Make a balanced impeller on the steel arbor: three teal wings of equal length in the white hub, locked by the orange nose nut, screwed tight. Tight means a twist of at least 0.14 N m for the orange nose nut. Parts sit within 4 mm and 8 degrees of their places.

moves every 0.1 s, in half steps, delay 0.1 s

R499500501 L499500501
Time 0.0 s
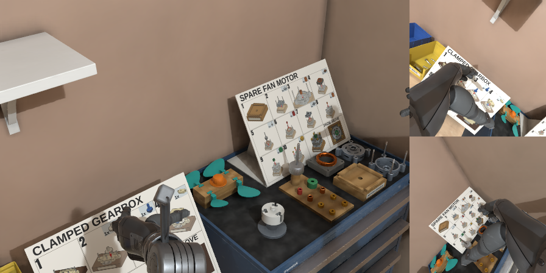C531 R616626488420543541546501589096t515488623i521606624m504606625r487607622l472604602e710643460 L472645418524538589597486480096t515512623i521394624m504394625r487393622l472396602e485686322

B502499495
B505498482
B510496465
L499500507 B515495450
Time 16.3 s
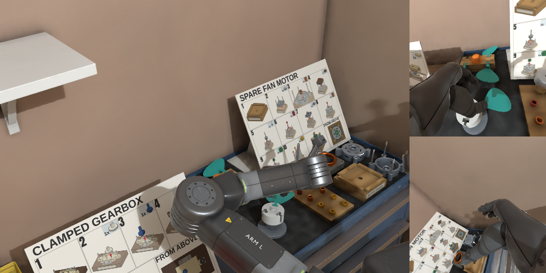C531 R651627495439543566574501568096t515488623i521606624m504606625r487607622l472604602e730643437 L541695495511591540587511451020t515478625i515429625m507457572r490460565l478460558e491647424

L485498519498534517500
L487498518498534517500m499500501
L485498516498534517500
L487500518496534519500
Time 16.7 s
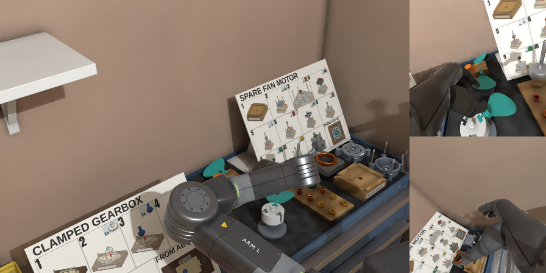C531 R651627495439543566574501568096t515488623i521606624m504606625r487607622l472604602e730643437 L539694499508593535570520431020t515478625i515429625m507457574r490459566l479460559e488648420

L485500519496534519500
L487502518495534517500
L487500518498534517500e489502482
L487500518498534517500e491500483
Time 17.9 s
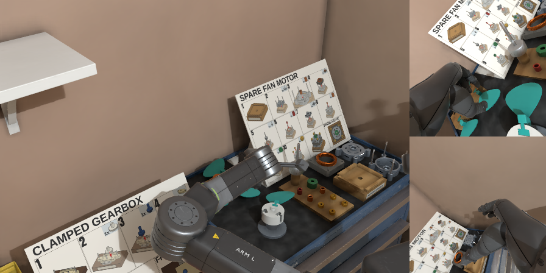C531 R651627495439543566574501568096t515488623i521606624m504606625r487607622l472604602e730643437 L531696510493596527495527404020t515478625i515429625m506457574r490459566l479460559e482650412

L487502518496534519500
L488502516496534519500
L488502516498534517500e506496508
L488504516496534519500
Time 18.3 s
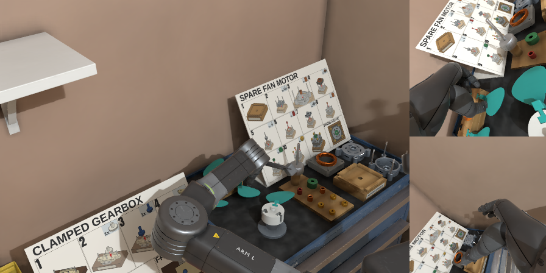C531 R651627495439543566574501568096t515488623i521606624m504606625r487607622l472604602e730643437 L528696514486595527468522408020t515478625i515429625m506457574r490459566l479460559e483650413

L485502516496534519500
L487502518496534519500
L485504516496536519500
L488504516496536519500
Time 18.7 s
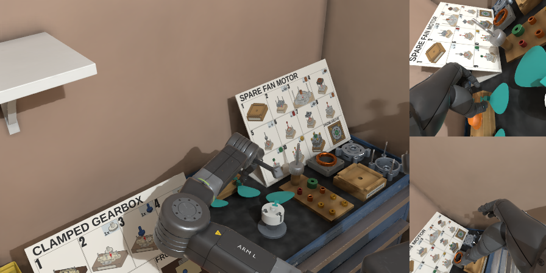C531 R651627495439543566574501568096t515488623i521606624m504606625r487607622l472604602e730643437 L525697517481594528445514418020t515478625i515429625m506457574r490459566l479460559e484651416

L488504516498534517500
L485506519496530516500
L481508521498526514500
L488506513499516507500
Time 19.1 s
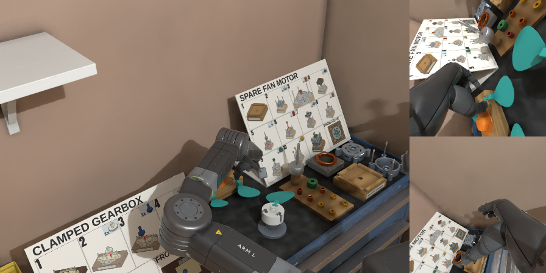C531 R651627495439543566574501568096t515488623i521606624m504606625r487607622l472604602e730643437 L522698521477592531426504433020t515478625i515429625m506457574r490459566l479460559e485655420

L495502506500506503500
hold
hold
hold
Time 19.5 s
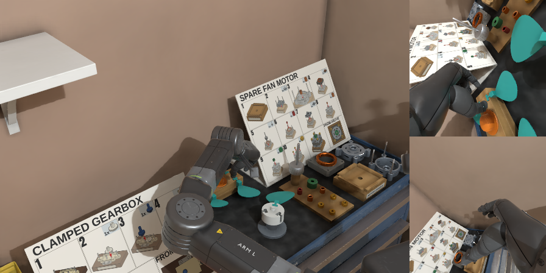C531 R651627495439543566574501568096t515488623i521606624m504606625r487607622l472604602e730643437 L521699523476592532421500439020t515478625i515429625m506457574r490459566l479460559e486656422

hold
L499508499t500496500i500503500
L497518500t500495499i500504499
L497526500t501489498i501510498m500500498r500500498l500500499
L497524500t500498500i500502500m500499500r500500501l500501500e499504499
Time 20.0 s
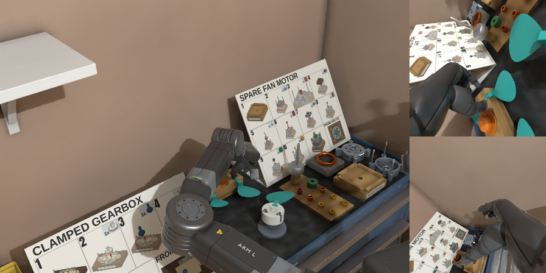C531 R651627495439543566574501568096t515488623i521606624m504606625r487607622l472604602e730643437 L521701523476591532421500439016t515475625i515431625m506457574r490459566l479460559e486657422

L499524499t500495499i500505499m500500499r500500499l500500499
L499524499t499504501i499497501m500500501r500500501l501500501
L499524499
L499518499501500501500t500504501
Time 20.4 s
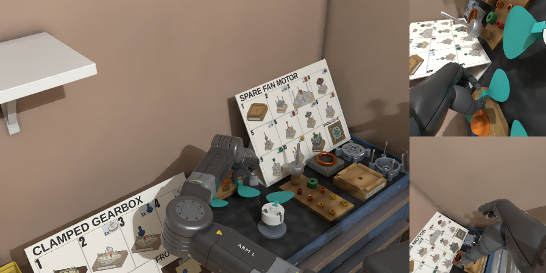C531 R651627495439543566574501568096t515488623i521606624m504606625r487607622l472604602e730643437 L521707523476591532421500439009t515470624i516435624m506457573r490460565l478461559e486659423

hold
hold
hold
hold
hold
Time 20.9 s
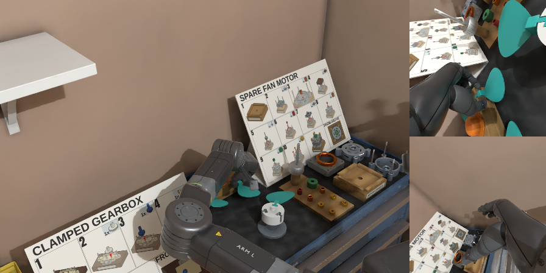C531 R651627495439543566574501568096t515488623i521606624m504606625r487607622l472604602e730643437 L521709523475591533421500439014t515474625i515433625m506457574r490459566l479461560e485660422

L501498499
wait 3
L499500499t500494500i500505500
hold
Lt500494500i500505500
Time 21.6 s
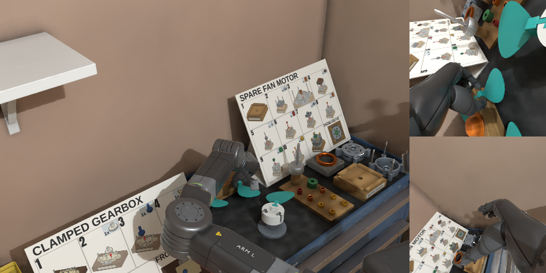C531 R651627495439543566574501568096t515488623i521606624m504606625r487607622l472604602e730643437 L521709523475591533421500439011t515471625i515434625m506457574r490459566l479461560e485660422

Lt500495500i500505500
Lt500495500i500505500
Lt500495500i501505500
Lt500499500i500502500
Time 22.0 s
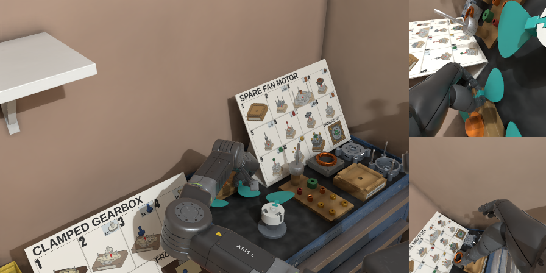C531 R651627495439543566574501568096t515488623i521606624m504606625r487607622l472604602e730643437 L521709523475591533421500439002t515466625i515440626m506457574r490459566l479461560e485660422

Lt501495498i501505498l500500499
Lt501491497i501509497m500500497r500500497l500500498
Lt501487496i502512496l500500497
L500492500t501488496m500500497r500500497
L500480500t501488496m500500497r500500497l501500498
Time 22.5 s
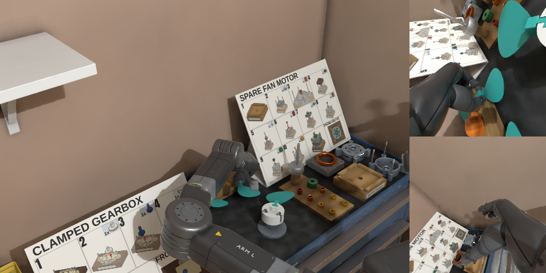C531 R651627495439543566574501568096t515488623i521606624m504606625r487607622l472604602e730643437 L521709523475591533421500439001t515465624i516441625m506457572r490460564l479461558e485660422

L500462500m500500497r500500497l501499498
L499448499i502512496m500500497l501499498
L502434491m500500497r500500497l500500498e504470493
L509428478497500500500m500500497l500500498e504462487
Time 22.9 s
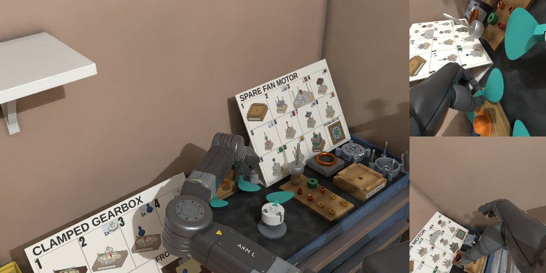C531 R651627495439543566574501568096t515488623i521606624m504606625r487607622l472604602e730643437 L521703524475591533421500439000t515464624i516441626m506456569r490460561l479460555e486658422

L522438455496500499500e495466473
L535464429496500496500m500500497r500499498l500499498e483476457
L545484411496502496500e478478447
L549496403496502496500
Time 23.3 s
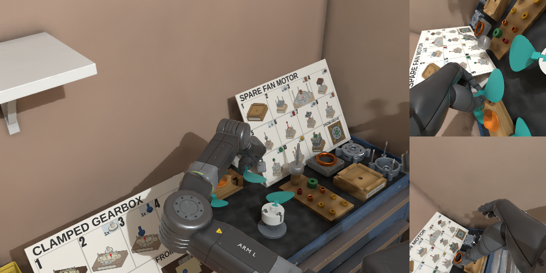C531 R651627495439543566574501568096t515488623i521606624m504606625r487607622l472604602e730643437 L526691515476592531421500439000t515464624i516441626m506456566r490460558l479460553e485651417

L549498403494500495500m500499498r499499499l500499499
L550500405493500496500
L549498409493502496500e488488457
L543498415r500499499e491488459
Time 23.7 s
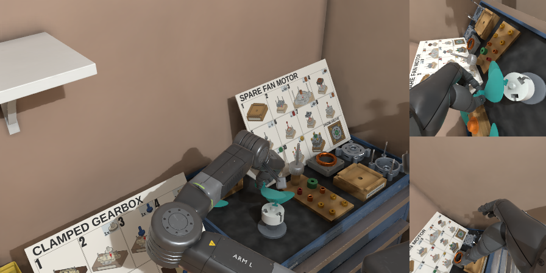C531 R651627495439543566574501568096t515488623i521606624m504606625r487607622l472604602e730643437 L536691495479594528421500439001t515464624i516441626m506455563r490458557l478458551e480649406

L537502425494500497500e492494468
L533508438494500497500e495496479
L522514458e497498486
L512522478
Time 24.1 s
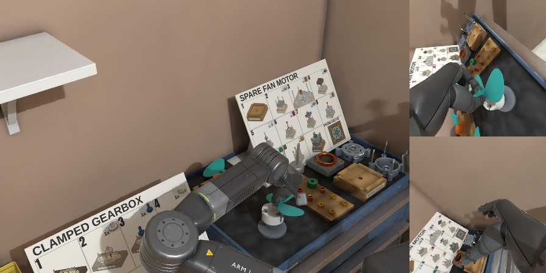C531 R651626494439543566574501568096t515488623i521606624m504606625r487607622l472604602e730643437 L544691479480595525420499440001t515464624i516441626m506455563r490458556l478458551e479647399

L503522494
hold
hold
hold
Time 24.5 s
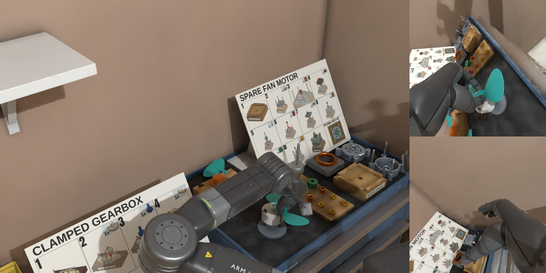C531 R651627495439543566574501568096t515488623i521606624m504606625r487607622l472604602e730643437 L546695476481595525420499440001t515464624i516441626m506455563r490458556l478458551e478648398

hold
L499500499
L497500500501500499500
L499504501504498493500
L499508501505496488500t502489497
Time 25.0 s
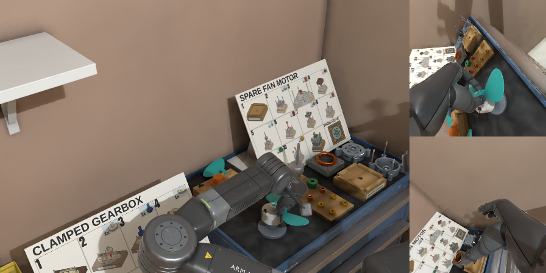C531 R651627495439543566574501568096t515488623i521606624m504606625r487607622l472604602e730643437 L546695476481595525420500440001t515464624i516441626m506455563r490458556l478458551e478648398

L497510500504498490500
L497510500
L499508501501500499500
L499506501
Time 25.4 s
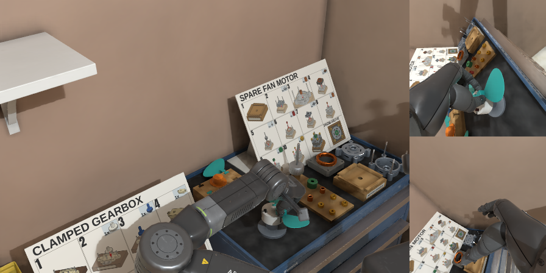C531 R651626494439543566574501568096t515488623i521606624m504606625r487607622l472604602e730643437 L546697476486595527421506439001t516465625i516442626m506455563r490458556l478458551e476651396

L500506500
L500508500501500501500
L500510500
L500510500503500503500
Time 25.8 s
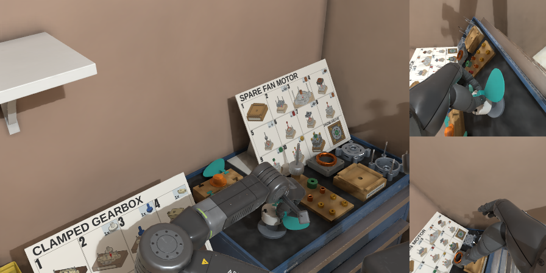C531 R651626494439543566574501568096t515488623i521606624m504606625r487607622l472604602e730643437 L546699476486595528421507439001t516465625i516442626m506455563r490458556l478458551e476652396

L500512500504500504500
L500512500504500504500
L499512499506500503500
L499510499506500503500
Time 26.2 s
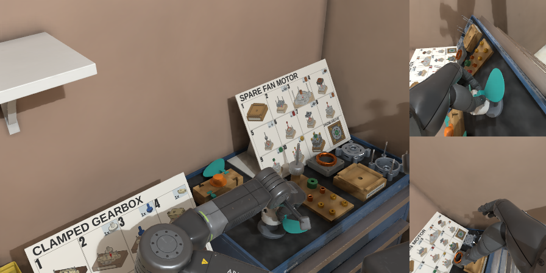C531 R651627494439543566574501568096t515488623i521606624m504606625r487607622l472604602e730643437 L546702476483594531421506439001t516465625i516442626m506455563r490458556l478458551e476652396

L500510500
L500510500501500501500
L500508500501500501500
hold
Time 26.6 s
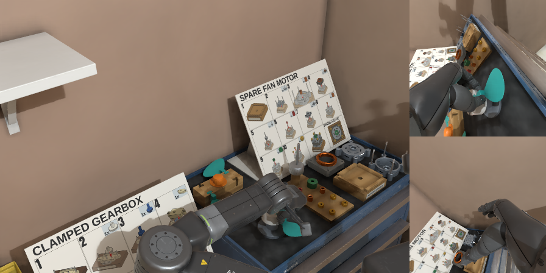C531 R651626494439543566574501568096t515488623i521606624m504606625r487607622l472604602e730643437 L546704476482593533421507439001t516465625i516442626m506455563r490458556l478458551e476653396

hold
Li501511496
L497502500t501495498i500505498
Lt500501500i501500500
Li500499500
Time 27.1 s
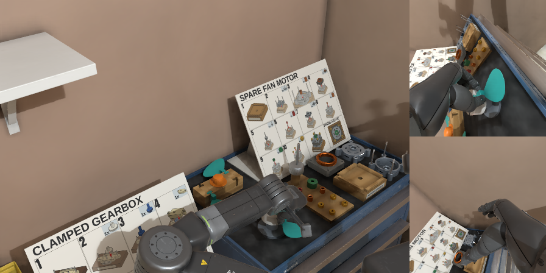C531 R651626494439543566574501568096t515488623i521606624m504606625r487607622l472604602e730643437 L546704476482592533421507439001t516465625i516441625m506455563r490458556l478458551e476654396

L499500501t500502500i500499500
L499498501t501502500i500498500
Lt501503500i500497500
L499494501t500509500i499491500m500500502r500502503l500500502
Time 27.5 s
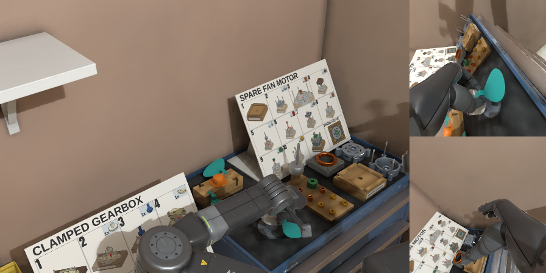C531 R651627494439543566574501568096t515488623i521606624m504606625r487607622l472604602e730643437 L546704476482593533421507439004t515467624i516439626m506455563r490458556l478458551e476654396

L499490501t499511500i499490500m500501507r500502506l500501503
L499474501t499508500m500501505r500502506
L496460504m500503505r500500503l501502505e505478494
L487458523t500501500m500500505r500500502l500501503
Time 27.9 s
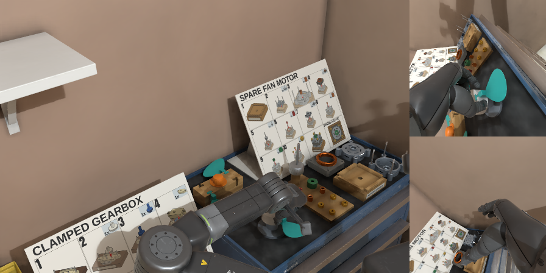C531 R651627495439543566574501568096t515488623i521606624m504606625r487607622l472604602e730643437 L546702476482593533421507439019t515477625i515429626m506456568r490460561l478459554e476653396

L473466546499500501500m500500505r500500502l500500503
L459480568m500500502l500500502
L449492584499500501500m500500502r500500502
L446500591497500503500r500500502e513504545
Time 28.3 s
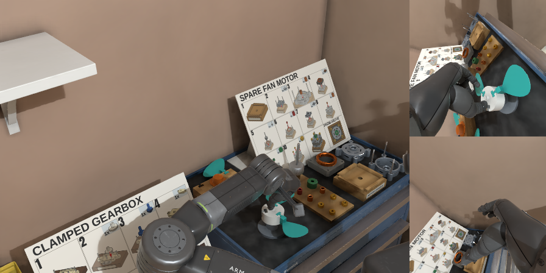C531 R651626494439543566574501568096t515488623i521606624m504606625r487607622l472604602e730643437 L542695484481593533421506439020t515478625i515428626m506457573r490460564l478460558e477650399

L446504591r500500502l500500501e516502547
L445506588500498503500m500499501
L445506588500498503500l501501501
L447508590
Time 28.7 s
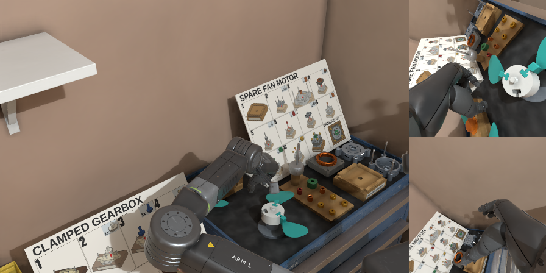C531 R651626495439543566574501568096t515488623i521606624m504606625r487607622l472604602e730643437 L530695503480593531421504439020t515478625i515428626m506457574r490460566l478460559e480651408

L447508590500500503500e528514561
L445506588499500504500
L448506586
L453506577499500501500
